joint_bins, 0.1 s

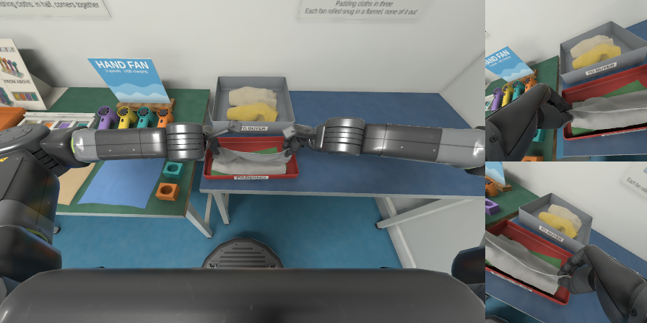R joints 86 57 -97 132 -137 66 -91, 413 -146 928, 0 20 -98, 100 0 0, 0, tips 16 36 126, 24 49 125, 7 49 127, -10 43 56, -22 42 51. L joints 75 39 -86 130 37 -92 107, 412 86 928, 6 -20 -98, -97 -26 0, 0, tips 15 -44 125, 25 -49 125, 6 -49 125, -10 -43 56, -22 -42 51. Torso joints 301. Base. Head 0 55. Camera 80 -1 1379, 54 0 -84, 0 -100 0

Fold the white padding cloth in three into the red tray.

127 128 128 129 127 129 129 0 128 128 128 128 128 128 128 128 128 128 128 128 128 128 128 127 128 127 129 127 128 128 0 128 128 128 128 128 128 128 128 128 128 128 128 128 128 128 128 128 128 128 128 128
